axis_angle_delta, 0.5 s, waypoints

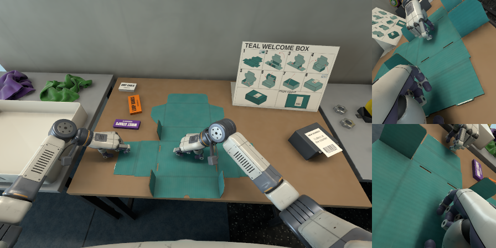R 468 -13 3, 0 0 -100, 18 98 0, 28, tips 16 17 107, 16 77 108, 6 44 74, -10 40 66, -22 39 60. L 475 274 12, 3 -18 -98, -17 97 -18, 28, tips 17 -17 107, 16 -77 108, 6 -44 74, -10 -40 66, -22 -39 59. Base. Head 0 52. Camera 125 0 666, 62 0 -79, 0 -100 0

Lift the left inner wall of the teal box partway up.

right position: 0.1 0.1 -1.8; rotation: 0.73 -0.67 -0.12 0.1; gripper: 2.8; thumb: 0.0 0.0 0.0; index: 0.0 0.0 0.0; middle: 0.0 0.0 0.0; ring: 0.0 0.0 0.0; little: 0.0 0.0 0.0
left position: 0.1 -1.2 -1.4; rotation: 0.99 0.09 -0.12 2.1; gripper: 2.8; thumb: 0.0 -0.1 0.0; index: 0.0 0.0 0.0; middle: 0.0 0.0 0.0; ring: 0.0 0.0 0.0; little: 0.0 0.0 -0.1
base: 0.0 0.0 0.0
